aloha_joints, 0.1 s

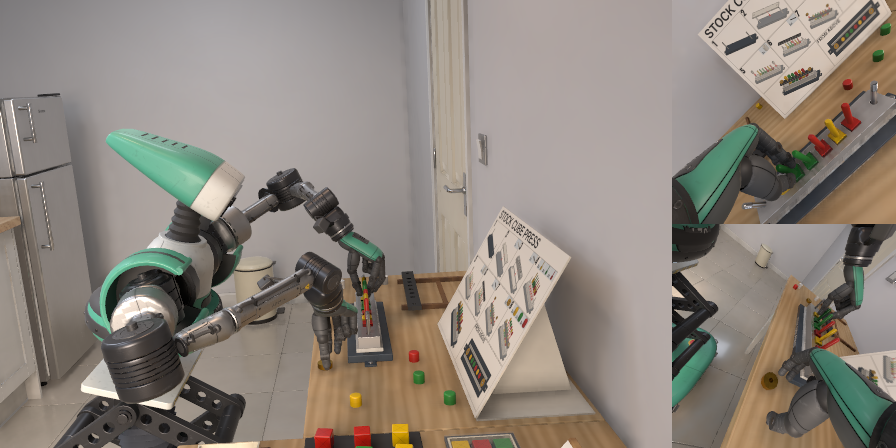R joints 118 81 -90 129 119 -66 -36, 406 -179 39, 0 0 -100, 17 99 0, 53, tips 15 12 125, 24 81 126, 7 81 125, -10 40 66, -22 39 59. L joints 134 45 -98 123 81 -78 71, 486 66 83, -6 1 -100, -99 16 6, 4, tips 14 -32 125, 24 -51 126, 6 -52 125, -10 -42 59, -21 -40 53. Torso joints 131. Base. Camera 468 -1352 544, -3 98 -21, 100 1 -7
[2.331, 0.787, -1.702, 2.145, 1.411, -1.358, 1.239, 0.04, 0.014, -0.032, 0.125, 0.024, -0.051, 0.126, 0.006, -0.052, 0.125, -0.010, -0.042, 0.059, -0.021, -0.040, 0.053, 2.055, 1.418, -1.577, 2.243, 2.072, -1.158, -0.622, 0.56, 0.015, 0.012, 0.125, 0.024, 0.081, 0.126, 0.007, 0.081, 0.125, -0.010, 0.040, 0.066, -0.022, 0.039, 0.059, 0.131, 0.000, 0.000, 0.000]

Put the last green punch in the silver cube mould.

[2.334, 0.786, -1.697, 2.144, 1.418, -1.362, 1.236, 0.09, 0.014, -0.031, 0.125, 0.024, -0.054, 0.127, 0.006, -0.056, 0.125, -0.010, -0.041, 0.059, -0.021, -0.040, 0.053, 2.055, 1.418, -1.577, 2.243, 2.072, -1.158, -0.622, 0.56, 0.015, 0.012, 0.125, 0.024, 0.081, 0.126, 0.007, 0.081, 0.125, -0.010, 0.040, 0.066, -0.021, 0.039, 0.059, 0.131, 0.000, 0.000, 0.000]
